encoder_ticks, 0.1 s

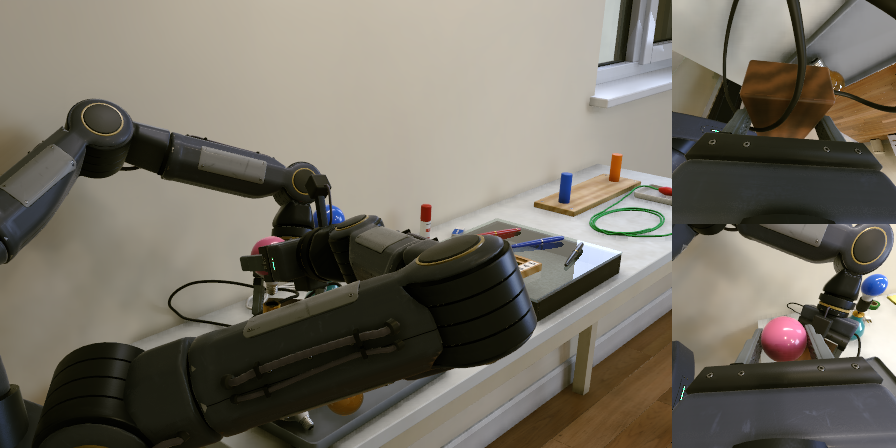R joints 42 53 68 110 -1 23 -76, 466 22 264, 17 92 -34, 98 -18 0, 58. L joints 6 65 33 60 -23 85 -115, 528 50 124, -41 -32 -86, 62 -79 0, 80. Torso joints 531. Camera -278 -789 696, 70 64 -33, 68 -73 2
2521,2648,2820,3305,2033,2306,1185,58,2116,2783,2420,2732,1789,3019,740,80,531

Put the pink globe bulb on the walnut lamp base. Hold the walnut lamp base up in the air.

2522,2649,2820,3305,2033,2306,1185,56,2117,2782,2421,2731,1790,3022,739,70,531
